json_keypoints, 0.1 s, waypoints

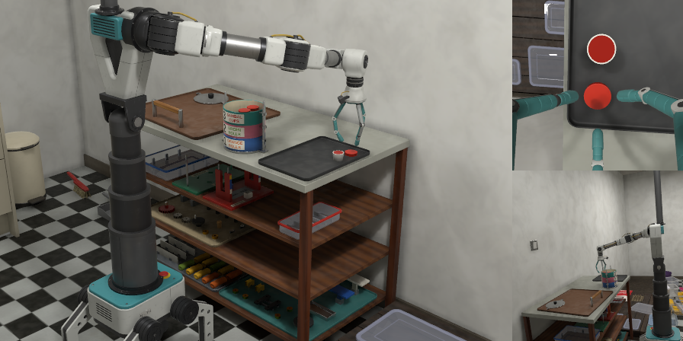R 670 -455 61, 0 0 -100, 49 87 0, 59, tips 0 -35 199, 31 18 199, -31 18 200. Base. Camera -1442 -1841 995, 69 61 -39, 66 -75 0
{"arm": {"points": [669.3, -454.8, 180.9, 650.2, -489.1, 60.9, 689.1, -420.6, 61.0], "thumb": [0.0, -35.5, 199.3], "index": [31.0, 17.9, 199.4], "middle": [-31.1, 18.2, 199.7]}, "base": [0.0, 0.0, 0.000]}

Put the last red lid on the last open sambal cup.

{"arm": {"points": [669.3, -454.8, 142.9, 650.2, -489.2, 22.9, 689.1, -420.6, 23.0], "thumb": [0.0, -35.7, 199.3], "index": [31.3, 17.9, 199.5], "middle": [-31.0, 18.2, 199.8]}, "base": [-0.1, 0.6, 0.000]}
